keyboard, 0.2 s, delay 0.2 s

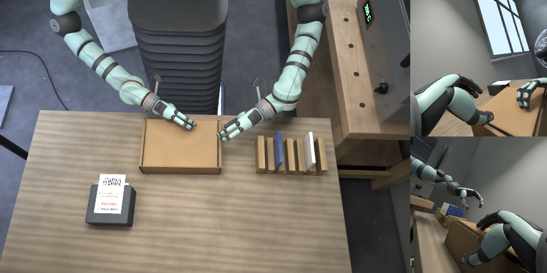R -48 907 436, 75 65 -15, 40 -61 -68, 62, tips 12 3 104, 18 76 105, 4 79 105. L 62 835 370, -73 68 -9, 38 52 76, 41, tips 13 -12 104, 18 -66 105, 3 -66 105. Camera 977, 1 92 39, 100 -1 0

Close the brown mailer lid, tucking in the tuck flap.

R> w1 x4 middle -1 -1 0 L> a1 r6 s9 i2 q4
